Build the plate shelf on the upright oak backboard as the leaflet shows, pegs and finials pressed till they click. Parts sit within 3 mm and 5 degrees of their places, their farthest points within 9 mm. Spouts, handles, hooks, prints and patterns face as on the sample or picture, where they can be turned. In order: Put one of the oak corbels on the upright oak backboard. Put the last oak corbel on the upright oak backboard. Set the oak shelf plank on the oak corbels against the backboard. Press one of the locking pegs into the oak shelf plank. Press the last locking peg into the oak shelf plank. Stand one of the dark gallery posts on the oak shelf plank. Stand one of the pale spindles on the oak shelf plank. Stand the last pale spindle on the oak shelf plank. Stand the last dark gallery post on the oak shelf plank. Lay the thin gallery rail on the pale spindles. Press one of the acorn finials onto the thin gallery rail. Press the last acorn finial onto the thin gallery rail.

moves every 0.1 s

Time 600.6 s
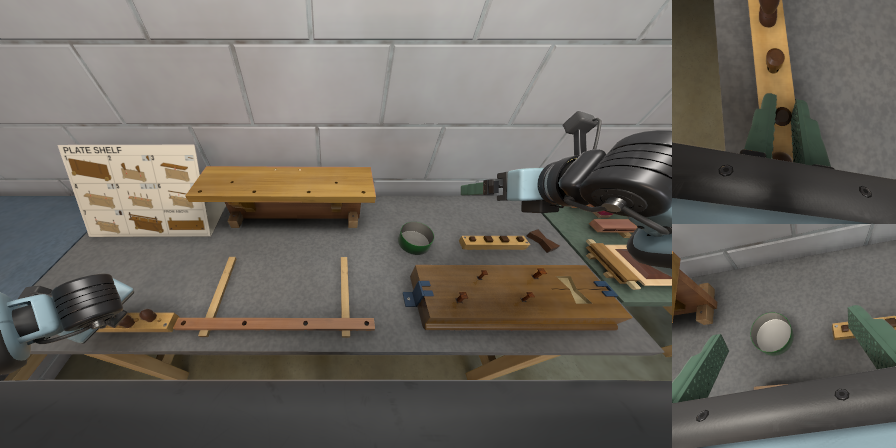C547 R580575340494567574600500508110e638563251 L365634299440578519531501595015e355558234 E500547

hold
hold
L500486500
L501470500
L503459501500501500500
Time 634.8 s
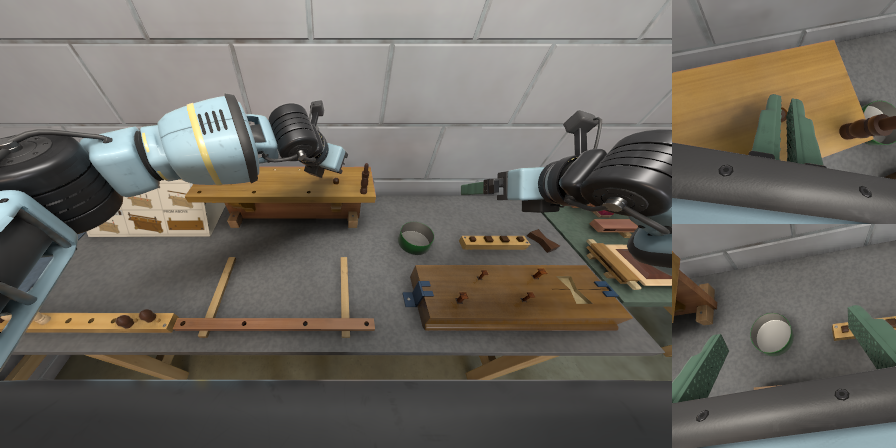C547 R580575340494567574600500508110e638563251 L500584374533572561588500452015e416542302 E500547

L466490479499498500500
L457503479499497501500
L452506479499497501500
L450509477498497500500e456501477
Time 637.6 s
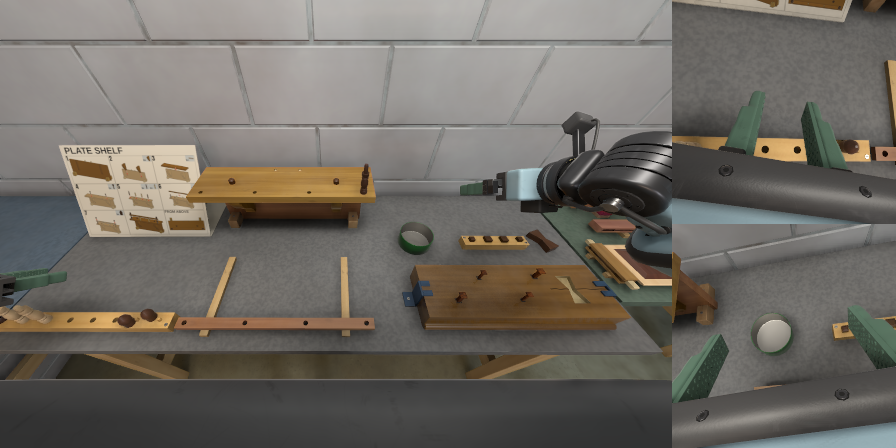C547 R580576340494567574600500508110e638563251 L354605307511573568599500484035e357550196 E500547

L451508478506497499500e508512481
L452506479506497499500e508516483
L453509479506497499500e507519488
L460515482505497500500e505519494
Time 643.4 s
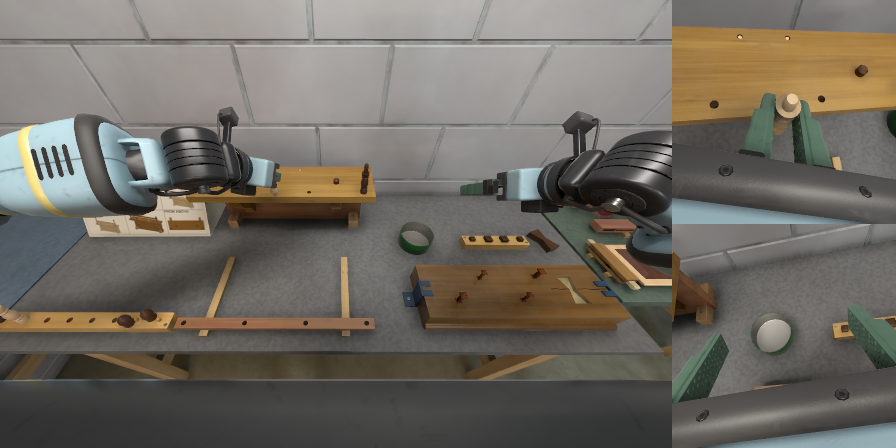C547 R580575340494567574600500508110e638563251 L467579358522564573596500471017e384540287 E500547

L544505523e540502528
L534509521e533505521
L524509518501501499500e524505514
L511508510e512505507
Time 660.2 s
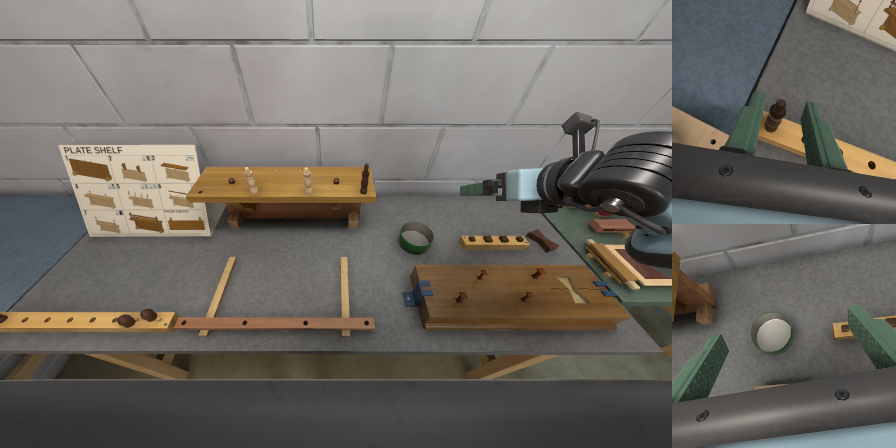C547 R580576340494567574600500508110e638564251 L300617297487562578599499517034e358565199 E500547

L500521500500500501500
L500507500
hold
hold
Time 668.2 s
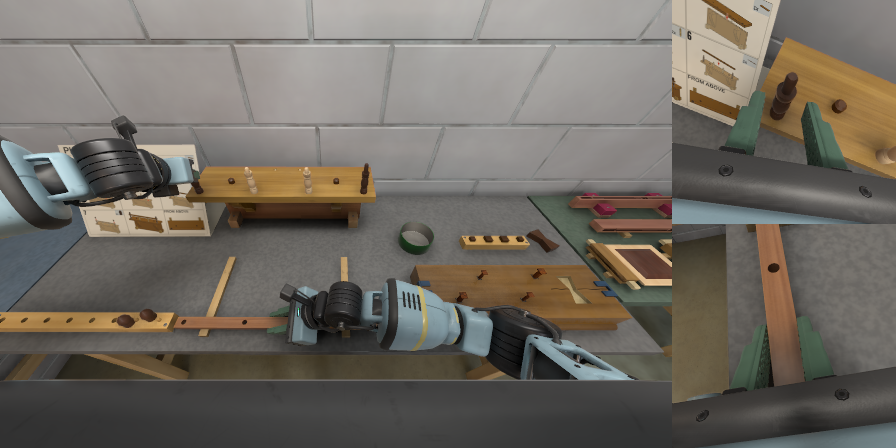C547 R460643295421561505500491600025e579607276 L411582363485561578598500519035e365538265 E500547

L503486487
L501493493
hold
L500500500
hold
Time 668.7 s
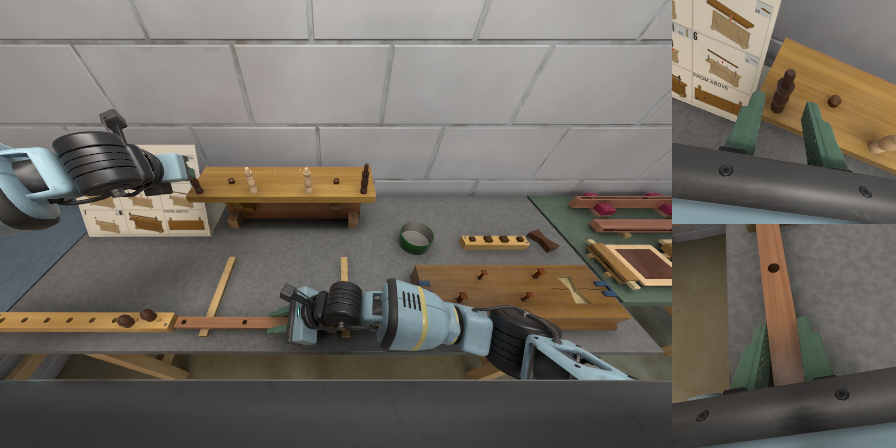C547 R460643295421561505500491600025e579606276 L412578359485561578598500519035e364537263 E500547

R500499500 L499500499500501500500
R500488500e501494505 L491499494499503500500
R500475500e502491509 L480498487498506500500
R500463500e501488511 L471497480498509500500
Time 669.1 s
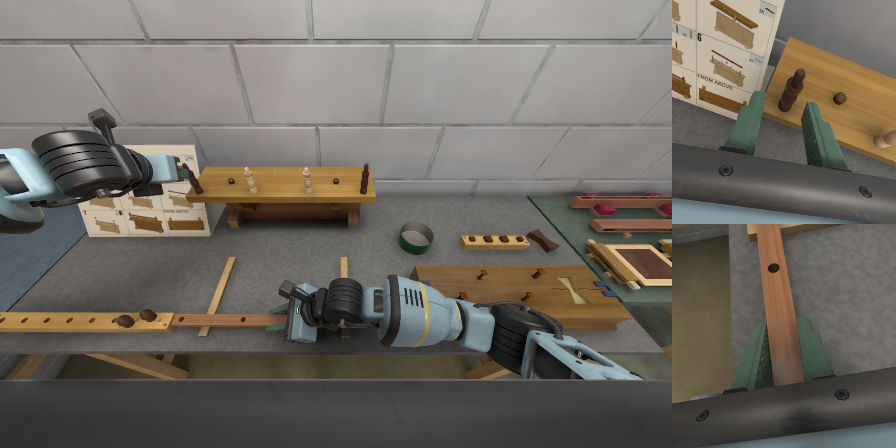C547 R460638296421561505500491600025e579604278 L408577356488562578599500515035e361538257 E500547

R500459500e500487512 L465498475497511499500
R500455508e499482516 L464495475497512499500
R500457516499500500500 L464497475497511500500
R499459527498500500500 L469497479497510500500
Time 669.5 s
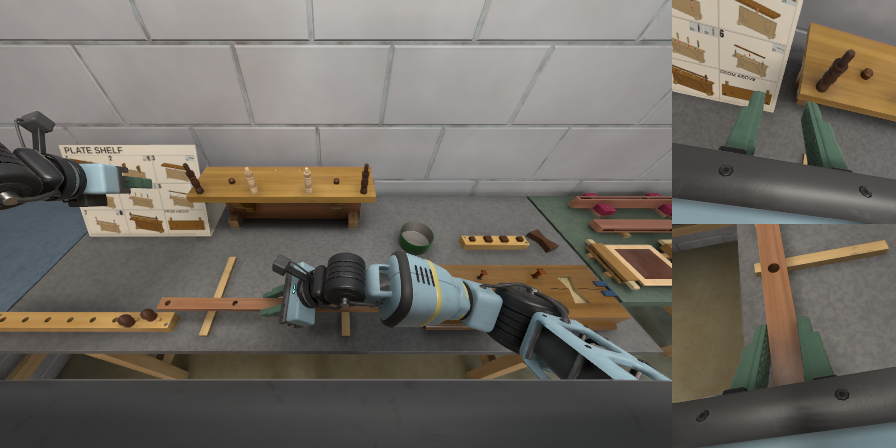C547 R461620299421561505500492600025e579597284 L393576346501565576600500498035e354543237 E500547

R499460535498500500500 L476498483498508500500
R500461539498500501500 L486499491499505500500
R500462540498500501500
R500462540498500500500
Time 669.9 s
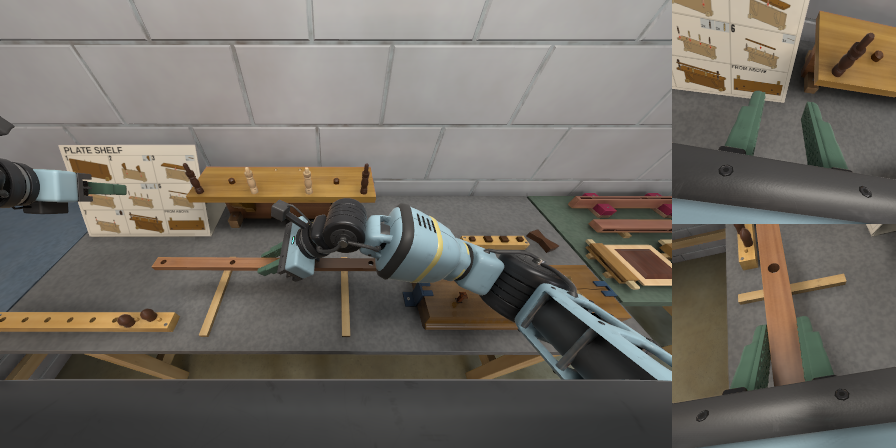C547 R460605313421561504500494600025e576586293 L386575342507567574600500490035e353546229 E500547

R500461539498500500500
R500462539
R500462539499501501500
R500462540498501501500
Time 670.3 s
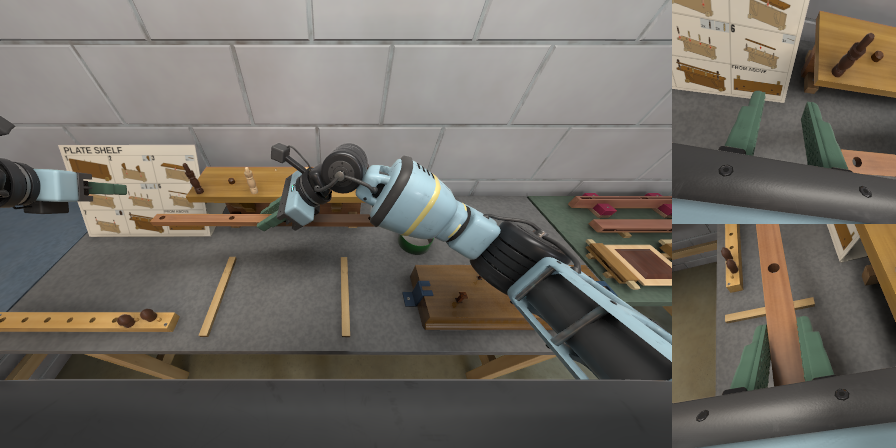C547 R460587333421561502500497600025e570575299 L386575342507567574600500491035e353546229 E500547

R500463540498500500500
R499467539498500500500
R499473539
R500485540
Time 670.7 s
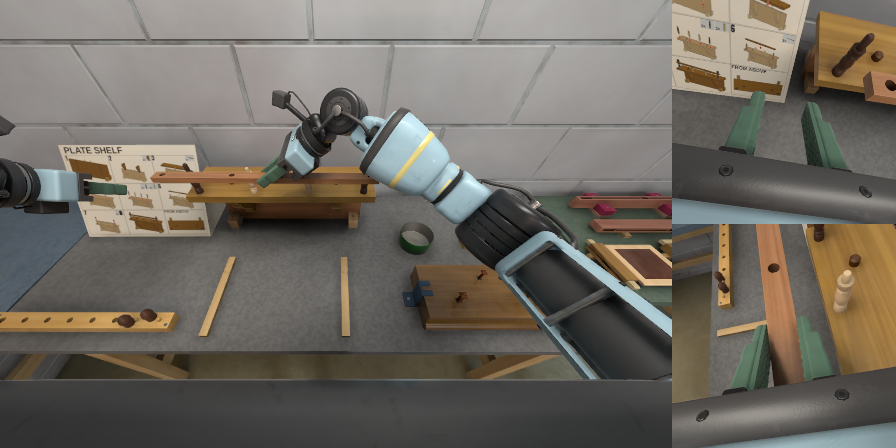C547 R460574348421561500500500600025e560562302 L386575342507567574600500491035e353546229 E500547

R500495539500500500500
R500503534
R500505527
R500504516500501500500
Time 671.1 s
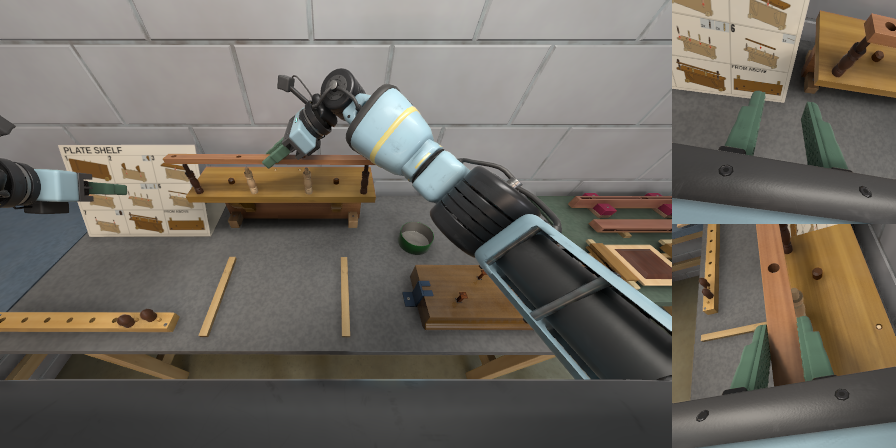C547 R460572363421561500500500600025e548554302 L386576342507567574600500491035e353546229 E500547

hold
hold
R501501500
R501502500
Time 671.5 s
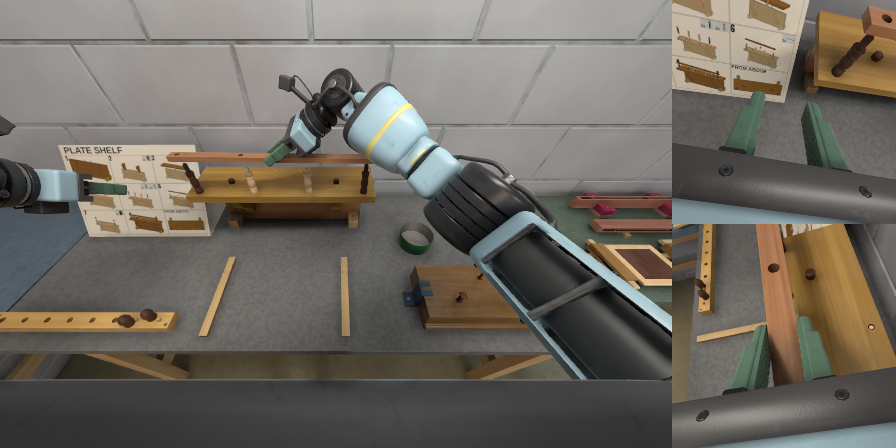C547 R461572366421561501501500600025e546553302 L386575342507567574600500491035e353546229 E500547

R502504502504500499500
R502505503508500499500
R502504502507500500500
hold
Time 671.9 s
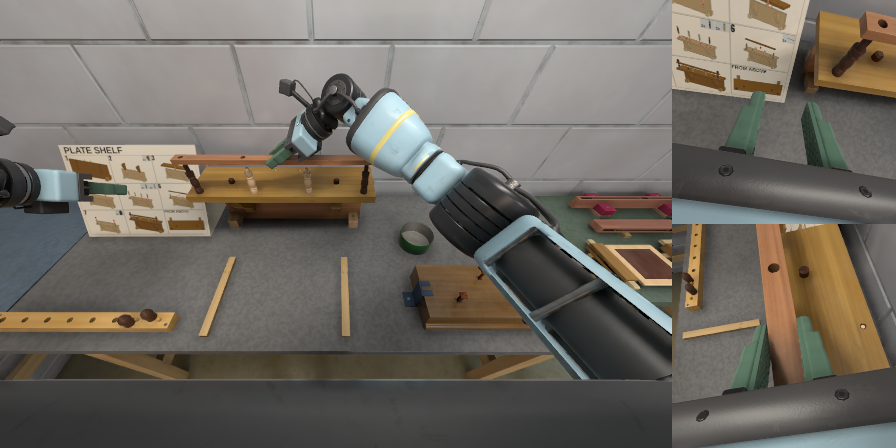C547 R461574367422562506501492600025e549555303 L386575342507567574600500491035e353546229 E500547

hold
hold
R499504499499500499500
R499508499
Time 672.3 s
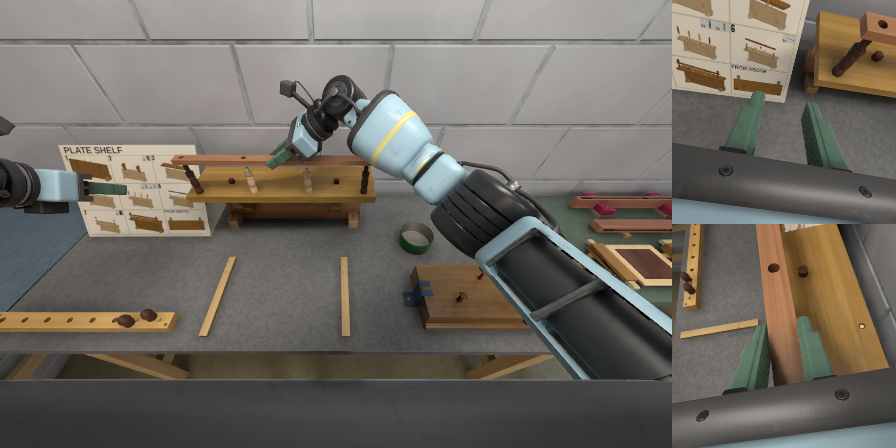C547 R461575367422562506501492600025e549556302 L386575342507567574600500491035e353546229 E500547

R500511499
R500512500
R500513500500500499500
R500515500500500498500
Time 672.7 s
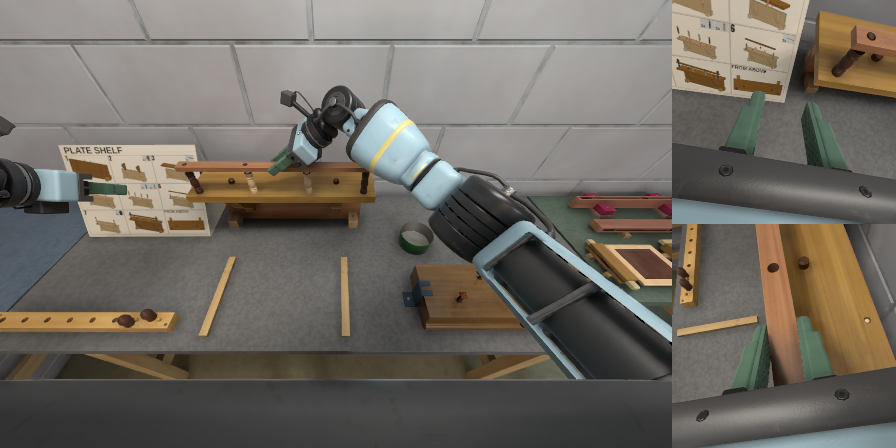C547 R461579367422562506501492600025e549558302 L386575342507567574600500491035e353546229 E500547

R500516500500500497500
R500516500
R500514501
R500514501499499497500
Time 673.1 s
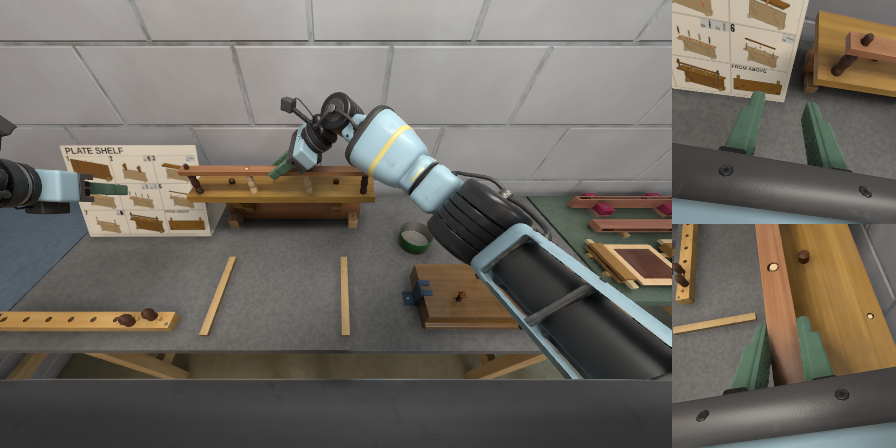C547 R461582367422563506501491600024e549559303 L386576342507567574600500491035e353546230 E500547

hold
hold
R500508502500500499500 L500506494499505501506
R500503503500499500522 L501513486497510502500
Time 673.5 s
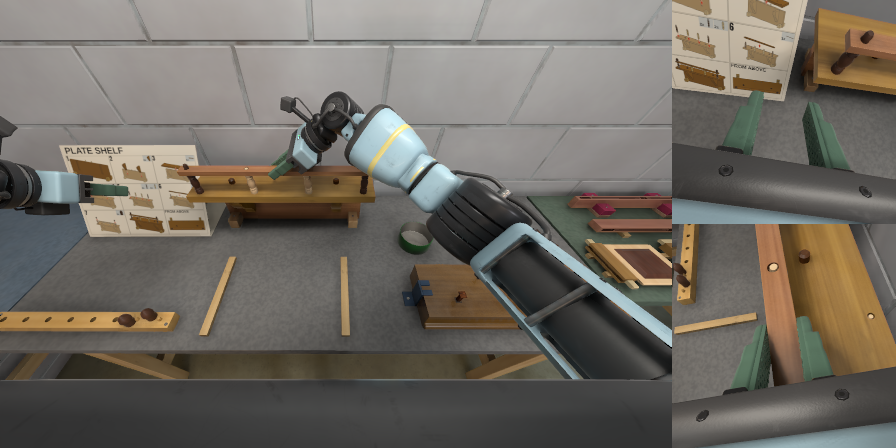C547 R461581367423563506501492600024e549559303 L386577341509567573599500488041e353546229 E500547

R500502503 L502520479496514503500
R500499502501500501500 L503523476495516503500
R504486499 L503524473495517503500
R510477498 L503524471495518503500
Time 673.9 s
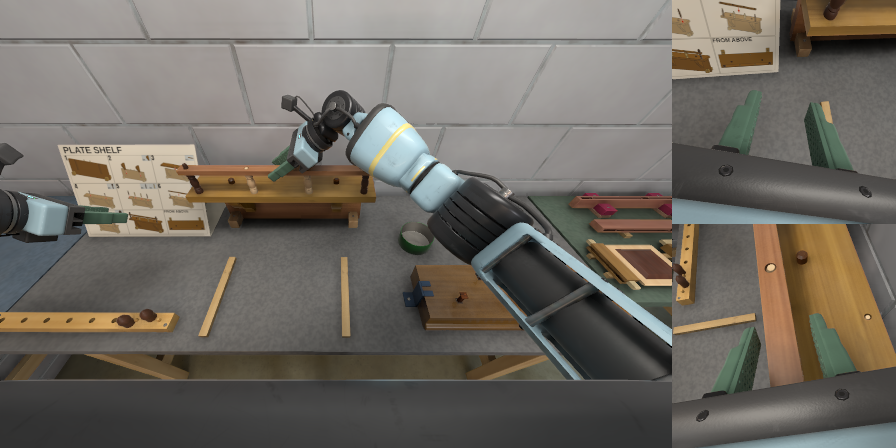C547 R462580367422563506501492600046e550558302 L387586330521573565594503466041e353549220 E500547

R516469498500501500500 L503525471494518503500e502508484
R522469497500503500500 L502526472494518504500e502509486
R530477496499508500500 L502526472494518504500
R537485494499513500500 L502524472495518503500
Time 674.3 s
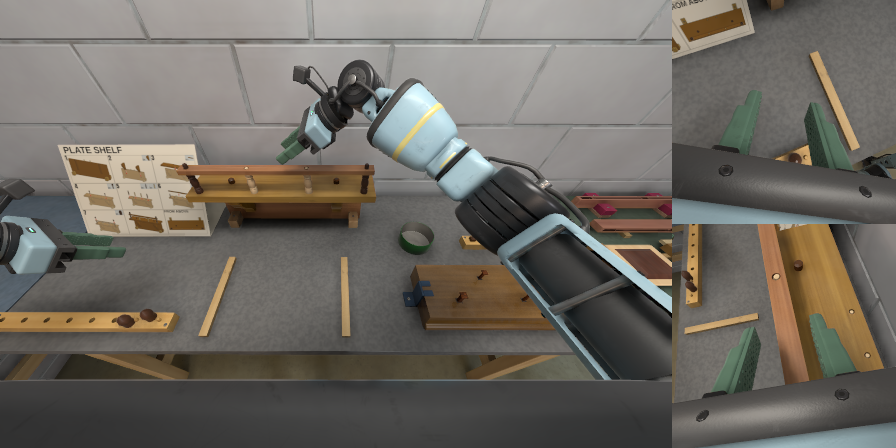C547 R471568365422562510507492599046e562555303 L388596318533579552582504442041e354552213 E500547

R544496492499516500500 L502526471494518503500
R547498491499517500500 L502525472495518504500
R548500490498518500500 L501526472495518504500
R548501490498519500500 L501527473495517503500
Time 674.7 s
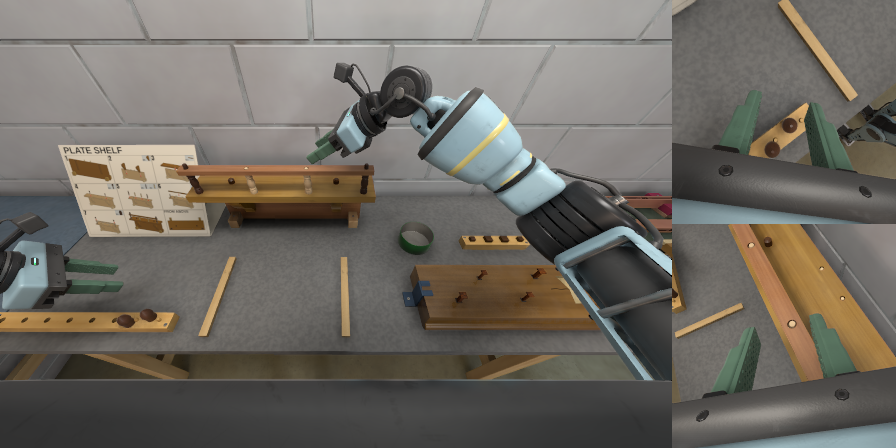C547 R490567361427563528531494595046e586559300 L388607305541584536563503423041e354553210 E500547

R548500490498519500500 L500533479496513502500
R549501490498519500500 L500539486497508502500e498501504
R549503490498518501500 L500539494498504501500e500501509
R550504490499519500500 L500534498e500500511
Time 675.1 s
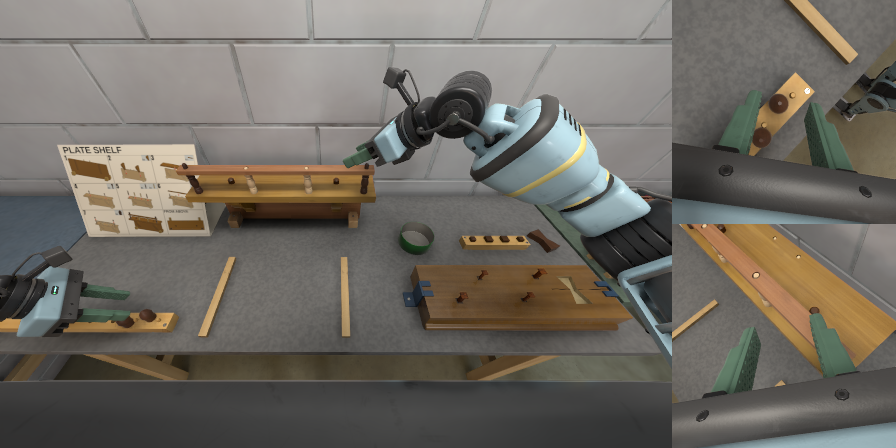C547 R511567356437563546557496582046e605560291 L388622298543586526552500414041e354553211 E500547

R549502490499519500500 L499520500e499499507
R549504489498519500500
R550507489498518500500
R550505489498518500500
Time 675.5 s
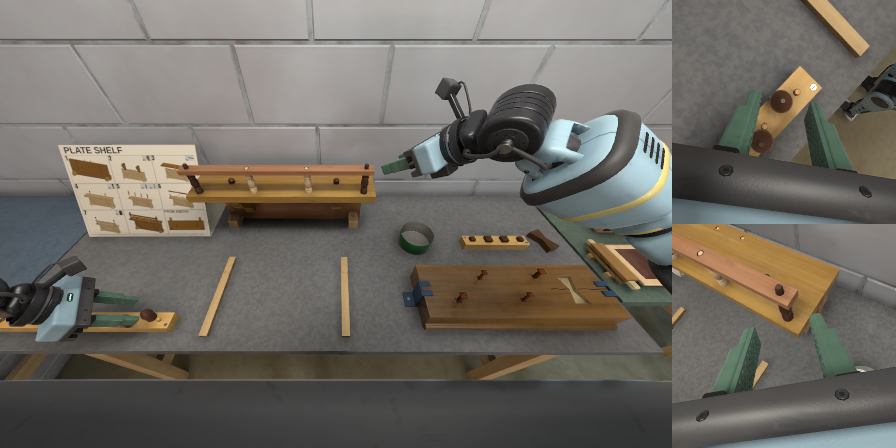C547 R533569352452564560577498564046e620560280 L388628299543586526552500414041e354553213 E500547

R551506489498519500500
R551508489498519500500
R550508489499519500500
R550508488499519500500
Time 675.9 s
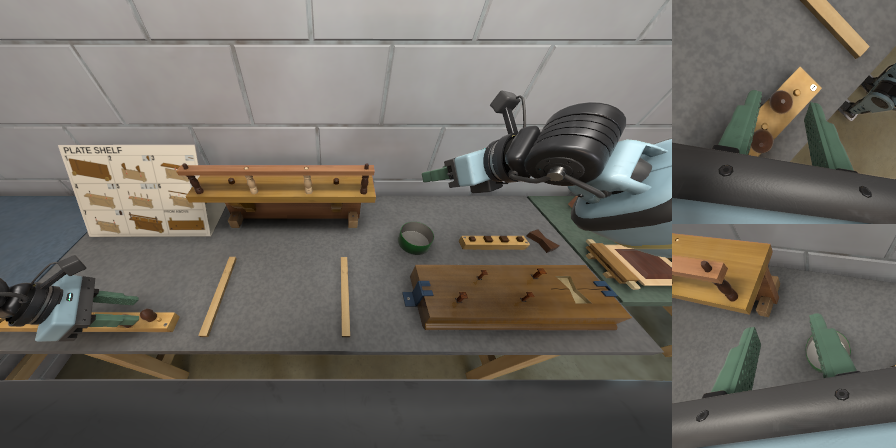C547 R555571347470565570592499540046e631560266 L388627299543586526552500414041e354553213 E500547

R550508488498519500500
R550508488498518500500
R543506489499516500500
R535505491499513500500
